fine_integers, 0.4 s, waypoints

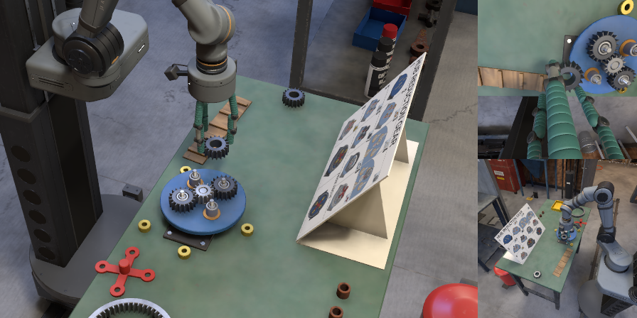R 443 -123 109, 1 1 -100, 71 -70 0, 66. Base. Camera 854 -1175 1135, -22 68 -70, 94 34 3
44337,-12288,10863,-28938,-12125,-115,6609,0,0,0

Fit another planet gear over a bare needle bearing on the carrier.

42172,-19445,10454,-28258,-13685,-61,5872,7,-16,0
